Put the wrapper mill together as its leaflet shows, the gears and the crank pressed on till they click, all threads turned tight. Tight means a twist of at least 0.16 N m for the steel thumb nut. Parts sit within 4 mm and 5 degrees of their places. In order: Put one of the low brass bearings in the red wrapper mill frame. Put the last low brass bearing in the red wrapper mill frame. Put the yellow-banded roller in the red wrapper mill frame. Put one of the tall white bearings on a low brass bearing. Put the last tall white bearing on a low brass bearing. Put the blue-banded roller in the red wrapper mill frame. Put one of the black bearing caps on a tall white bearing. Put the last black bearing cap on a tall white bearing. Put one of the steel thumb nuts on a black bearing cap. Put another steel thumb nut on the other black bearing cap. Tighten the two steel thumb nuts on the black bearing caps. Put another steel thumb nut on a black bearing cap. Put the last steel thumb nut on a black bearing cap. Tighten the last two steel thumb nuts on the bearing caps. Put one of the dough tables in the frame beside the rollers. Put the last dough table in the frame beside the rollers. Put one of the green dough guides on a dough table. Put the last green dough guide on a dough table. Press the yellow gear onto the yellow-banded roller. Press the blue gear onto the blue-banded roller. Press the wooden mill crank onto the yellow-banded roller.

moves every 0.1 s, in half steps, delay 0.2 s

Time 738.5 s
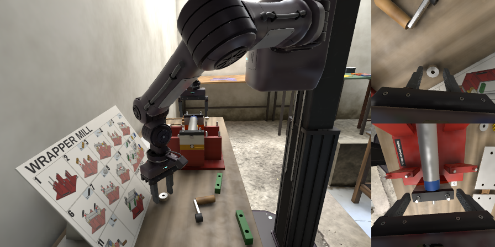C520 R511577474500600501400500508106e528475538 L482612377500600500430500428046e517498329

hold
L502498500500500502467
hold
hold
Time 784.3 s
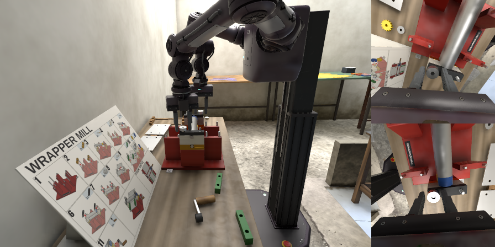C520 R519573474500600500402500481037e522468539 L499574423500600500588500547037e540478368

R504500501500392500500e513470481 L503498503500392500500
R501498502500392502500 L501498502500392500500e495504503
R501498502500392502500 L501498502500392500500
R503498503500392500500 L501498502502392500500
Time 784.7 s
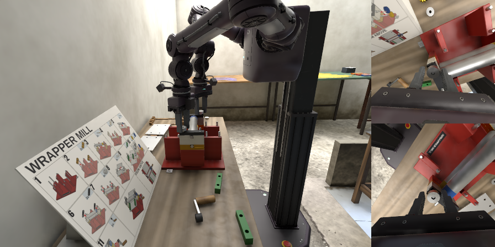C520 R519573474500600500448500415037e525461535 L499573423500600500525500597037e540480367

R501500502500392500500e518472478 L502500500502392500500
R502498500500392500500 L502498500500392500500e498504501
R504498501500392500500 L504498501500390500500
R503498503500392500500 L503498503500390500500
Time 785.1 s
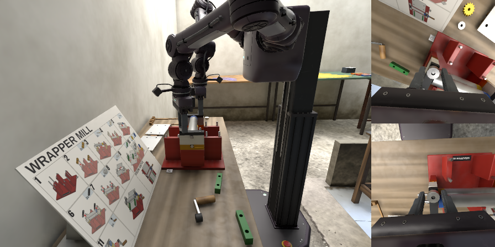C520 R519574474500600501518500402037e529454530 L499573423500600501454499589037e541482366

R501500502500390500500e507490489 L501498502500392500500e496506501
R500498502498390500500e498504501 L501498502500392500500
R501498502498392500500e498502500 L501498502500392500500e499496504
R501500502500392500500e500502498 L503500503500392498500e495490505
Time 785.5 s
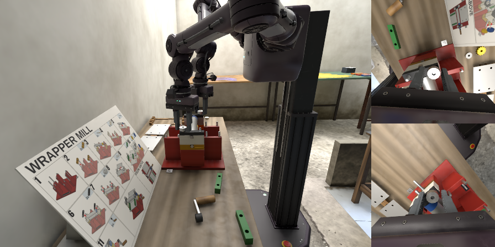C520 R519574474500600500585500448037e531451528 L499573423499600501403499525037e541483366

R502498500500392500500e496508501 L501498502500392500500
R504498501500392500500e498504500 L502498500500390500500
R501498502500392500500e501500496 L502498500502390500500
R501500502500392500500e499502498 L504498501500392500500
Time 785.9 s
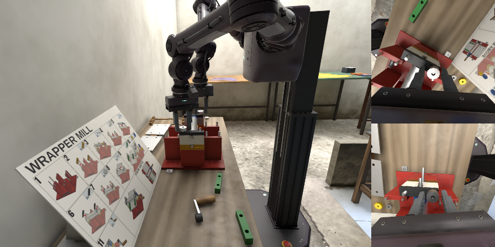C520 R519573474500600501593500538037e531451528 L499573423499600500423500437037e541482366

R502500500500396500500e499500498 L503498503500396500500e495492505
R501498502500414500500e495506503 L501498502500416500500
R501498502500438500476 L501498502500440500476
R502500500500464500500 L501498502500464500500
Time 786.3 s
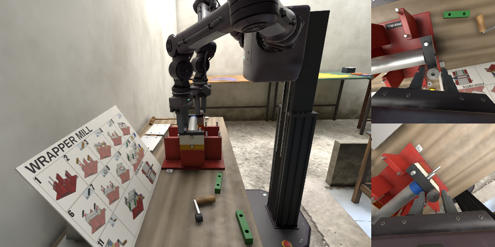C520 R519573474500600500545500589037e531451528 L499573423499600500482500402037e541482366

hold
R504498501500518500500 L504498501500516500500
R503498503500546500500 L504498501500544500500e500494500
R501498502498574501500 L502498500500574500500
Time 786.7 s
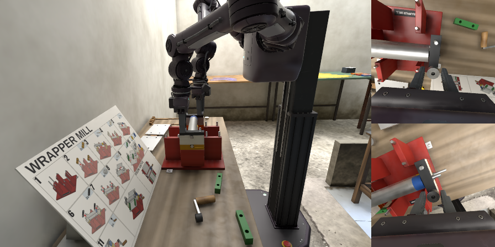C520 R519574474500600501546499589026e531451528 L499573423499600500483500402026e541482366

R501498502500594502500 L501498502500596500500e497492503
R501498502500604500500 L501498502500602500500
R503498503500606500500 L501498502500604500500e497490503
R503498503500606500500 L503498503500606502500
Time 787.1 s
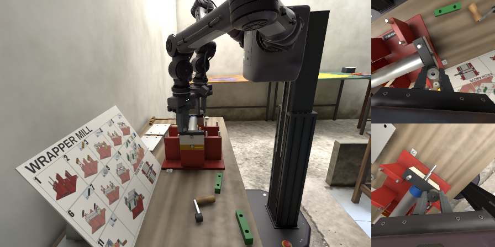C520 R519574474500600501593500537025e527457532 L499573423500600501422500437025e541481366

R503498503498604500500 L503498503500606502500
R503498503500604500500 L503498503498606500500e495488505
R503498503500606500500 L503500503498606501500
R505498503500606500500 L503500503500606502500
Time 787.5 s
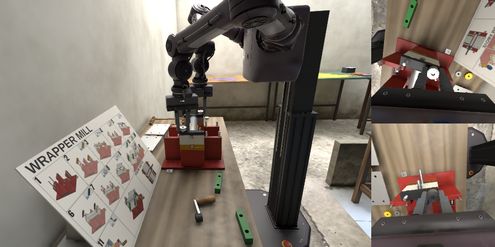C520 R519574474500600501591500458025e523464537 L499573423500600501401500513025e541479367

R505498503500606500500 L503500503500606502500e497488505
R505498503500604500500 L505500503500604502500
R506498501500604500500 L505500503500606502500
R506498501500606500500e494526509 L506500501500606500500
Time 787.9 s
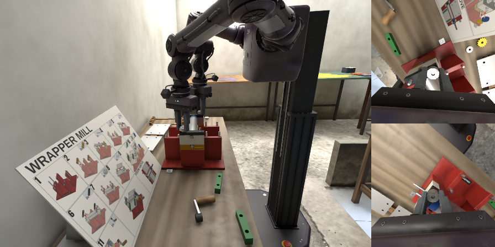C520 R519574474501600500532500405025e521471540 L499573423500600500441500581025e540476368

R506498501500606500500 L506500501500606500500e496488507
R506498501500604500500e498512501 L506500501500606502500
R506498501500606500500e498504500 L504500501500608502500e498504501
R504498501500608500500e499508498 L504498501500610500500
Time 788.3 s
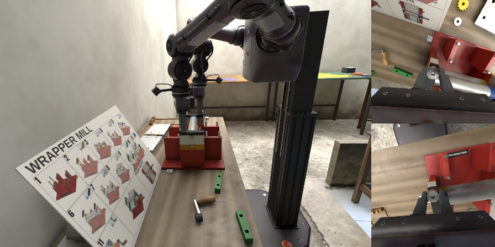C520 R519574474500600500455500411027e520476542 L499574423499600500517500599028e540474369

R501500502500608500500e500500500 L502498500498608500500
R501500504500608500500 L501498502498608501500
R503500505500608500500e500500498 L501498504500608500500e496510499
R504500501500608500500e500496500 L503498503500608500500
